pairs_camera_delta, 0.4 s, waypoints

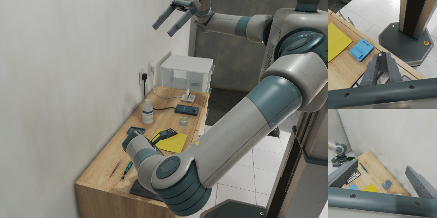R -3 -331 978, -68 73 2, -46 -45 76, 128. L 43 240 975, 54 48 69, 52 46 -72, 21. Base. Camera 726, 3 -88 -47

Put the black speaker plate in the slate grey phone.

R: position x=+0 y=+0 z=+0 | L: position x=-4 y=+9 z=-10 rotation rx=+0.9 ry=-16.3 rz=-10.3 grip=-3 | base forward=+0 left=+0 turn_left=+0.0
